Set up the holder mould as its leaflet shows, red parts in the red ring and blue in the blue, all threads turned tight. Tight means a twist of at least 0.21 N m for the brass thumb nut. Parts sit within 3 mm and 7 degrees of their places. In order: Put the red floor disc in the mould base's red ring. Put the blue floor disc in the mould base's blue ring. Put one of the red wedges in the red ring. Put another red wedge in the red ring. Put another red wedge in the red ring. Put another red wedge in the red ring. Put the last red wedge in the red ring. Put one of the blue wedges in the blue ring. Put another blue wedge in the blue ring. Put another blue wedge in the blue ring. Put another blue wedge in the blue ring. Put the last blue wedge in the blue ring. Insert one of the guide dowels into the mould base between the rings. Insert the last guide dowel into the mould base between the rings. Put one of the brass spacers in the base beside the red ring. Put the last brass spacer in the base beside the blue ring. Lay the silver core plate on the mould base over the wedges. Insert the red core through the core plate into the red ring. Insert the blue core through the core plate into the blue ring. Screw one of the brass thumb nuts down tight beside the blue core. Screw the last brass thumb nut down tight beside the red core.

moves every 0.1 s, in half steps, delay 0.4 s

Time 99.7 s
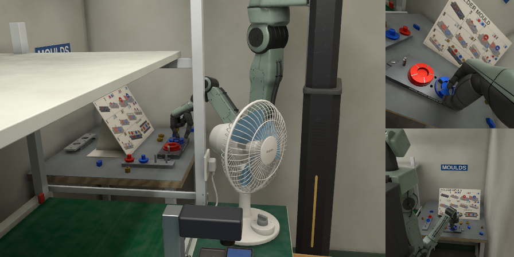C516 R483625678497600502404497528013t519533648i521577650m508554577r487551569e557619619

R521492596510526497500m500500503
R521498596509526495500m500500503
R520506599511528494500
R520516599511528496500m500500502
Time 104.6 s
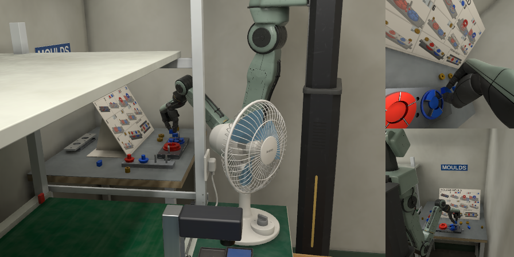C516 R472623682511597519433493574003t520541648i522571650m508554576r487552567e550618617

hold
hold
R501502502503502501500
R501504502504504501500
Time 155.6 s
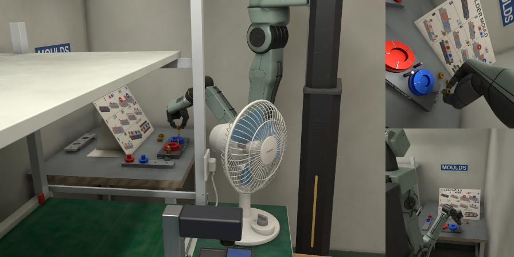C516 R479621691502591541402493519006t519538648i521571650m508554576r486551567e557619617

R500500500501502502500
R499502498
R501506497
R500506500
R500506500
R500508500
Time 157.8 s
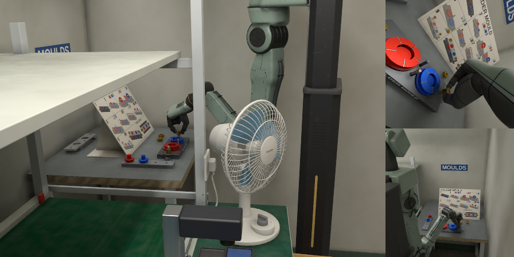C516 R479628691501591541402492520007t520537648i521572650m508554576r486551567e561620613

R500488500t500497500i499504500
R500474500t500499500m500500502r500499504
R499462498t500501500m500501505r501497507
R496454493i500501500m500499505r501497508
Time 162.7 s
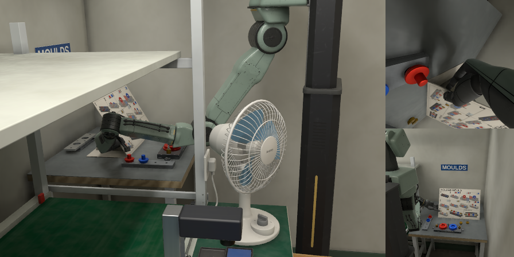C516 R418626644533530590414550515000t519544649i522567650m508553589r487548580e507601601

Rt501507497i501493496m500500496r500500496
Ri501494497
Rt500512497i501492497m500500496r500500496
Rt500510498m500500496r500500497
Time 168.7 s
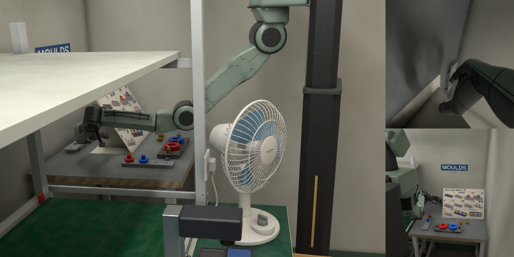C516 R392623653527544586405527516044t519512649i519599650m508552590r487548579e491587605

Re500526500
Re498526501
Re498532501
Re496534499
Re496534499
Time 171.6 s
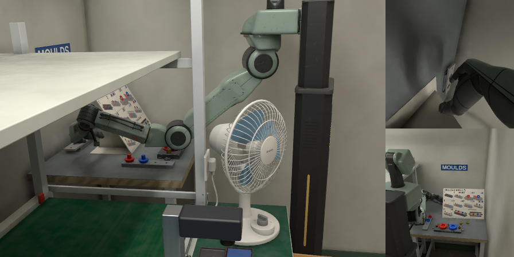C516 R386623655527544586405527516044t519512649i519599650m508552590r487548579e482607607

R469502533497502511500
R459502547496502514500
R452504564494500519500
R445510577493500523500
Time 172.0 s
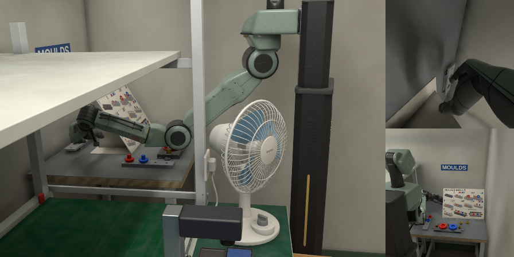C516 R385623656526545586405526516044t519512649i519599650m508552590r487548579e481606608

R446516585491500524500
R452518585490500522500
R462518576492498520500
R470518562495498516500
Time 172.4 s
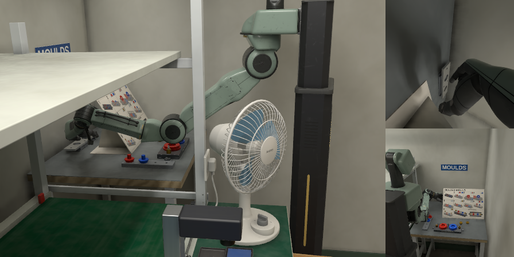C516 R375624668522550584402514517044t519512649i519599650m508552590r487548579e476599615

R481516544495498512500
R490512528496498508500
R496508514
hold
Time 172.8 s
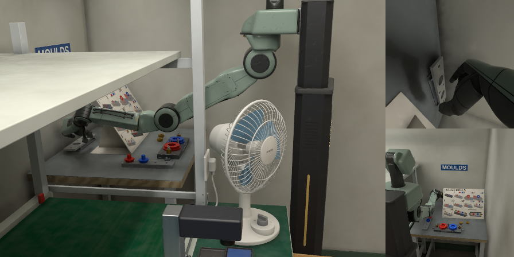C516 R365628685514558580401501517044t519512649i519599650m508552590r487548579e472590624

hold
R500500500
hold
hold
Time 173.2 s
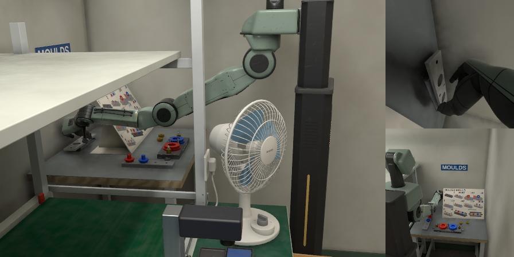C516 R363631690511560579401497516044t519512649i519599650m508552590r487548579e471589627

R498510501
R499520503501498502500t500503500i500498500
R499524503t500507500i500495500
R500522500
R500512500t500505500i500495500
Rt500504500i500495500
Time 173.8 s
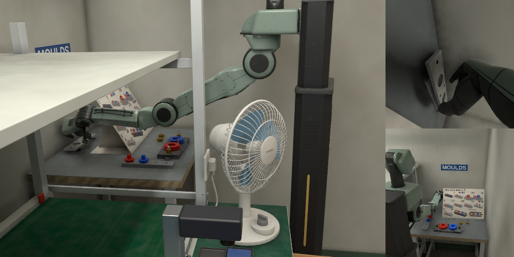C516 R363632690511560579401497516044t519512649i519599650m508552590r487548579e471589627

Rt500504500i500495500
Rt500499500i500499500
Rt501509499i501490499m500500498r500500499
Rt502520496i503480496m500499496r500500497
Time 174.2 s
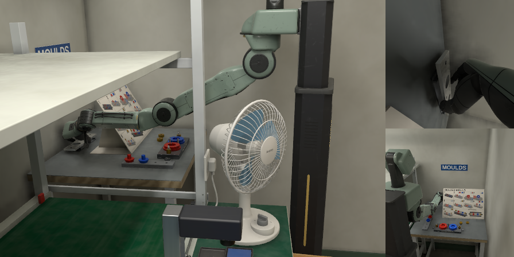C516 R362636691510560579401496515035t519519649i519594650m508552590r487548579e471589627

Rt503529494i504472494r500500496
Rm500500496
Rt502529493i503471493m500500496r500500497
R500494500m500500496r500500497
R501484497m500500496r500500497
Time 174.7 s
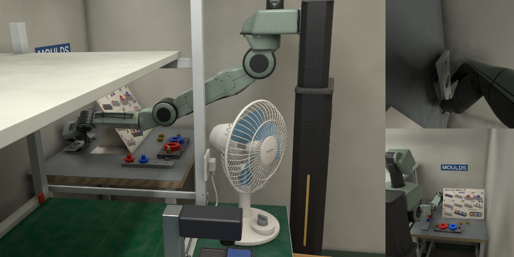C516 R362636691510560579401496515030t519521649i520590650m508552586r487548577e471589627

R504474492500502500500m500500496r500501497
R509466482500506500500m500500496r500501497
R516450472502510499500
R524436463502512499500m500501498r500501497
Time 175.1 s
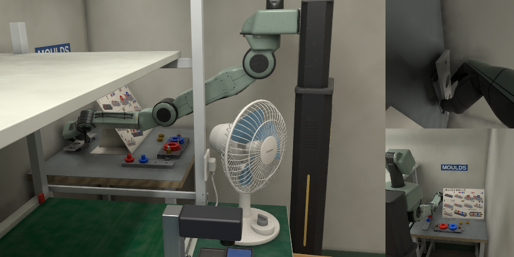C516 R363635691510560579401496516030t520522649i519590650m508552582r487548573e472589627

R529432461503514501500
R531434465503512501500
R524446477503510501500m500502499r500502499
R517466486
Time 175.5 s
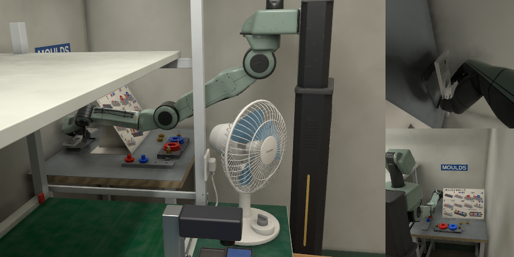C516 R366625685515560579402496521030t520522649i519590650m508552578r487550570e473593623

R509482495
hold
hold
hold
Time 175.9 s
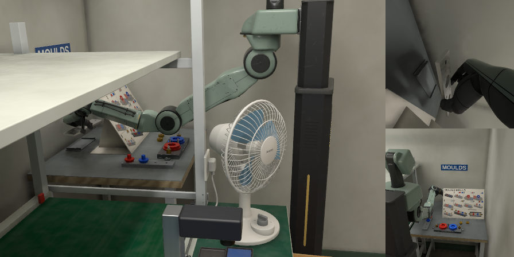C516 R372614679519559578404494528031t520522649i519590650m508554576r487552568e474596620

R499496498
R499488498e497488499
R500476500e500476500
R502466499e500466500
R502460499e500460500
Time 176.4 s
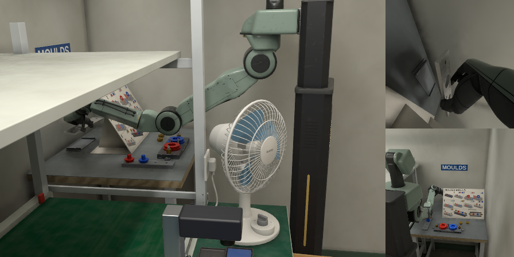C516 R372613679520559578404495528031t520522649i519590650m508554576r487552568e474596619

R500452500e498456501
R500446500t500529493e498454501
R502448499e498454501
R502450499e498454501
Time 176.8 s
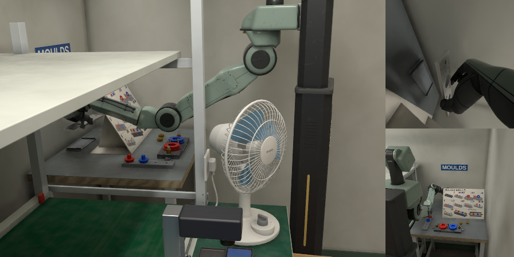C516 R372607679520559578404495528031t520522649i519590650m508554576r487552568e474589619

R500454500e498456501
R500460500e500458500
R502462499e500458500
R502454499e500456500
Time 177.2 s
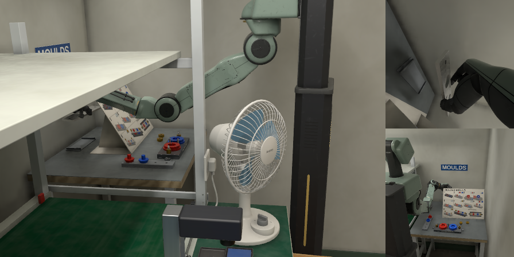C516 R372596679519559578404494528031t519522649i519590650m508554576r487552568e474579619

R500452500e498454501
R500454500e498456501
R500458500e500458500
R500460500e500458500
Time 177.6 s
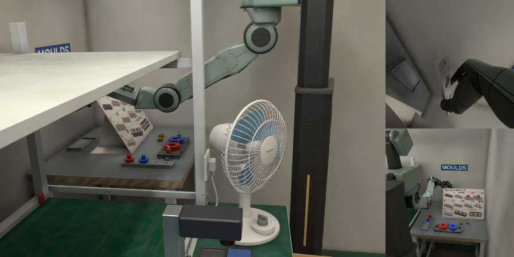C516 R372587679520559578404495528031t519522649i519590650m508554576r487552568e474569619

R502458499e500458500
R502454499e500458500
R502454499e499458498
R500456500e499456498
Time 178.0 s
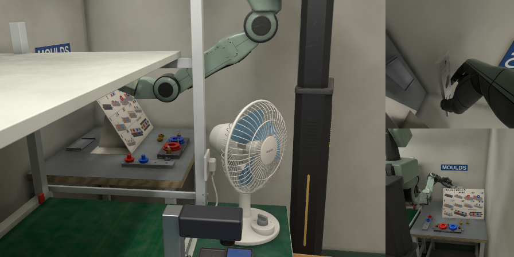C516 R372577679520559578404495528031t519522649i519590650m508554576r487552568e474559620

R500462500e500458500
R500468500e502460499
R502480499e502474499
R501490497
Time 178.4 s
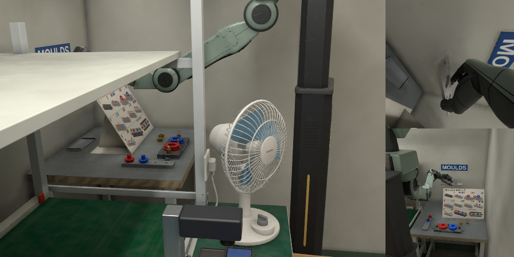C516 R372567679520559578404494528031t519522649i519590650m508554576r487552568e474550620

hold
hold
hold
R500496500
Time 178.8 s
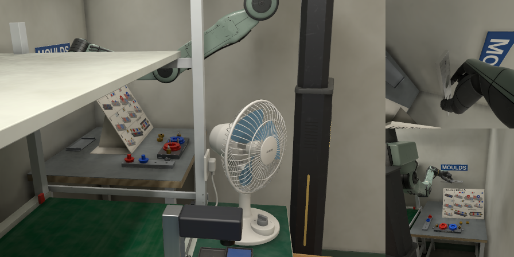C516 R372562679520559578404495528031t519522649i519590650m508554576r487552568e474544619

hold
B493500500
B480500500
R506494498 B466500500
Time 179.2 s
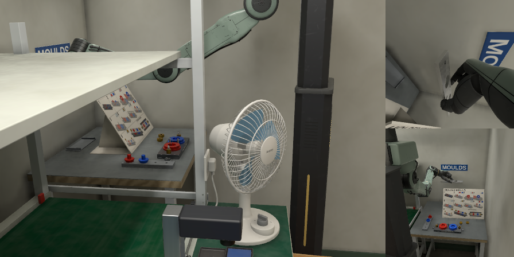C516 R372562679520559578404495528031t519522649i519590650m508554576r487552568e474545619

B457500500
R511488496501500502500 B453500500
B456500500
B465500500
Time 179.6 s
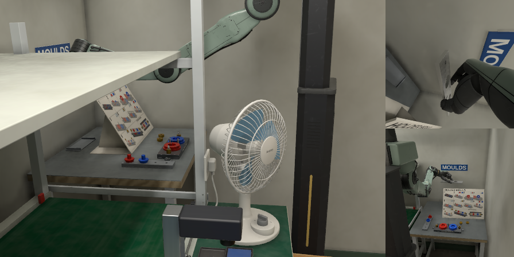C516 R376563677520559578404495528031t519522649i519590650m508554576r487552568e482544617

R492504502 B478500500
hold
hold
hold
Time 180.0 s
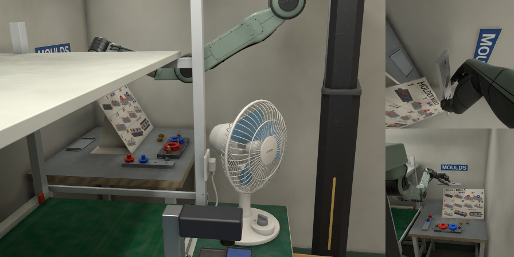C516 R397561670519559578404494528031t519522649i519590650m508554576r487552568e500545610

hold
hold
hold
hold
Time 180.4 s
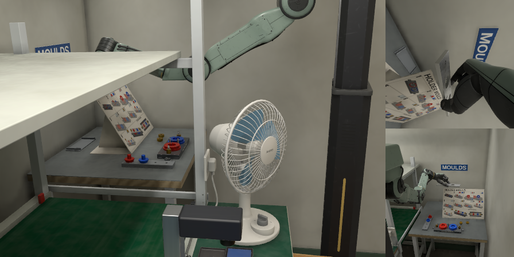C516 R399562669519559578404494528031t519522649i519590650m508554576r487552568e501544610

hold
hold
hold
R514504498
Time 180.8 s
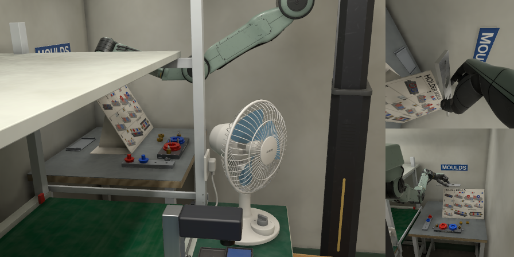C516 R399561669519559578404494528031t519522649i519590650m508554576r487552568e501544610

R530514496
R551532496
R570544496500498500500
R589554494
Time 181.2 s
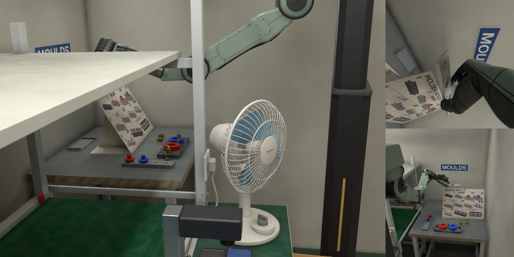C516 R399562669520559578404494528031t519522649i519590650m508554576r487552568e502546610

R599558493
R603566492501500497500
R605570493501498497500
R605572493499498498500
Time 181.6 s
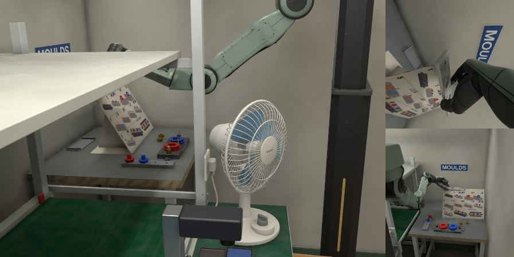C516 R412570668518559578404494527031t519522649i519590650m508554576r487552568e516562609

R605574493499498498500
R603576494499498498500
R601580492499498498500
R599582493501496497500
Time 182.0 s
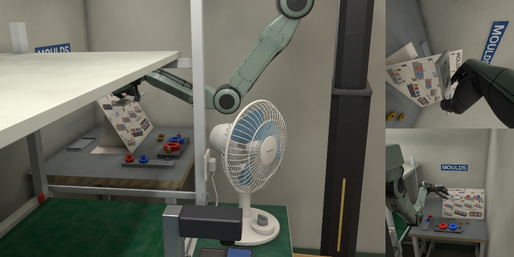C516 R434585667517559579403494525031t519522649i519590650m508554576r487552568e539579607

R594582497501494497500
R579578497499494498500
R563570499497496499500
R540554500499496498500
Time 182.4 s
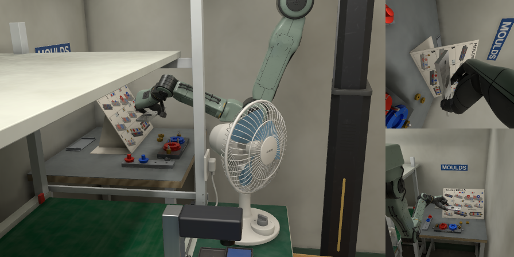C516 R457602665515560579403495522031t519522649i519590650m508554576r487552568e564588604

R521538501499496498500
R508520499500498500500
hold
hold
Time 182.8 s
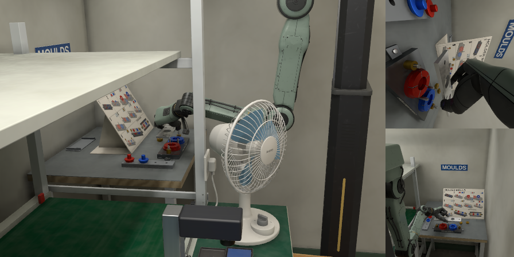C516 R473619665512560579402496518031t519522649i519590650m508554576r487552568e582591602

hold
hold
R501502502
R501506502497498499500
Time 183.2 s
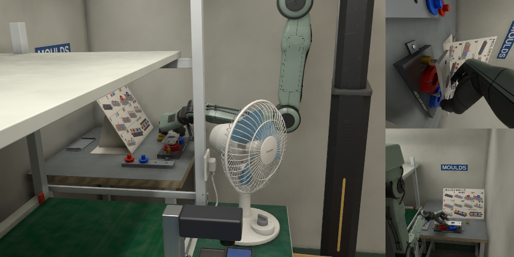C516 R475623665511560579401496516031t519522649i519590650m508554576r487552568e583591602

R500510500
R500510500
R500508500
R500504500
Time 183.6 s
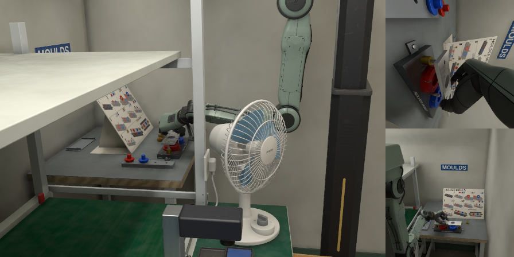C516 R475623665511560579401496516031t519522649i519590650m508554576r487552568e583591602

R500504500
R500504500
R500504500
R499504498
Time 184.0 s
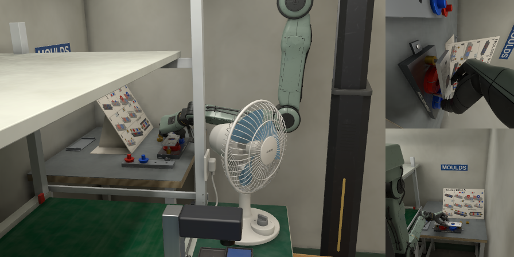C516 R475625665510561579401497515031t519522649i519590650m508554576r487552568e583591602

hold
R502500499
hold
hold
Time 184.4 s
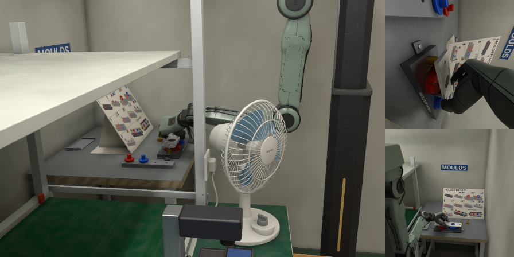C516 R474627665510561579401497516031t519522649i519590650m508554576r487552568e583591602

hold
R500508500t500515498i503485498
R500516500t501500500i500499500
R500512500t500499500i500501500
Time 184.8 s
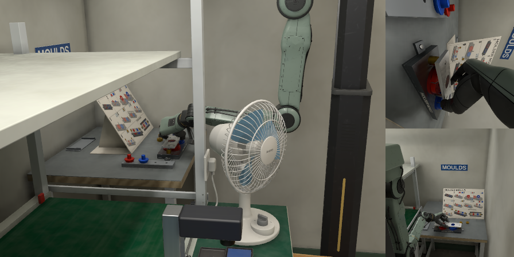C516 R475627665510561579401497515031t519522649i519590650m508554576r487552568e584591602

hold
Rt499500500i500501500
R500498500
R500488500t500495500i500504500m500500501r500500501
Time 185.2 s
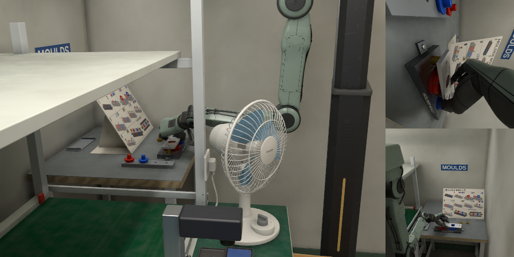C516 R475629665511561579401497516034t519520649i519591650m508554576r487552568e583591602

R499476498t501505500i501496500m500498513r500496512
R496472495498500501500t502517498i502484498m500498510r500497509
R490474489494500502500t502528495i503474495m500499504r500499504
R475476476484496503500t500499500i500502500m500500504r500500504
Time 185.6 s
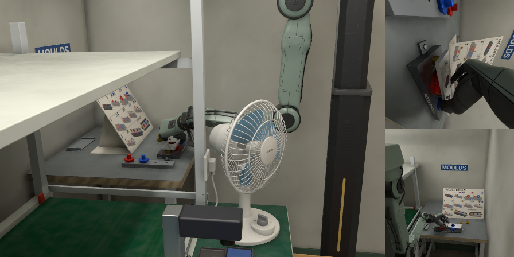C516 R475629665510561579401497515036t519519649i519593650m508554576r487552568e583591602

R461478464476494504500t499492501i498508502
R448482452468492504500t499492503i498508503
R439486442461490504500t500502501i500498501r500500501
R434488439459490505500t500505500i501495500
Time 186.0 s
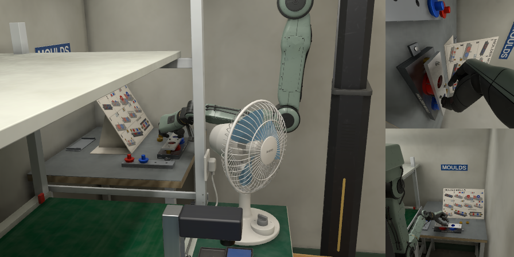C516 R473623663509564576401496515007t521538646i522575647m508552585r487549576e582591602

R433492438458490505500t500509499i501492499r500500499
R434496439458490505500t501518496i502483496m500500497r500500497
R434498439457490504500t500502499i500497499m500501500r500500499
R434502439457490504500t499495501i499504501m500500501r500500501
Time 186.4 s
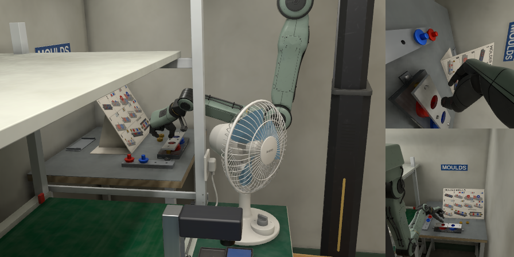C516 R461620651502581559401496509020t520529649i520584650m508552589r487548580e571590604

R435504441457490504500t499490502
R441508448461490502500
R450512457466492500500
R467516471477494501500
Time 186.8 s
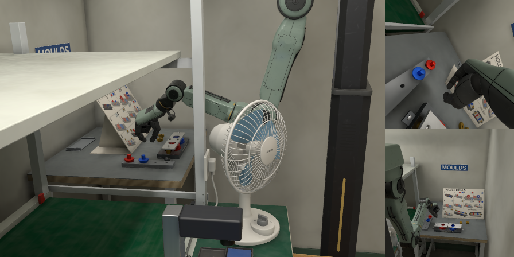C516 R446620636497595531400495503004t520540647i521574648m508553588r487548578e558587606

R479516482486496502500
R491512492
R497504499496500501500
hold
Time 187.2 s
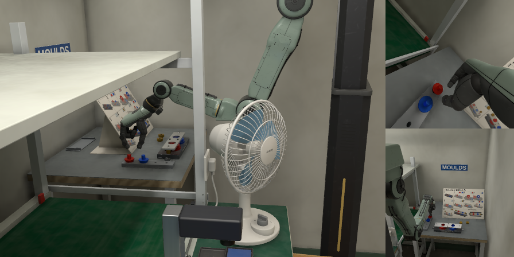C516 R433622624495600505400495497015t519532649i520580650m508552590r487549580e549583609

hold
hold
R500510500
R500522500502502499500t500502500i500498500
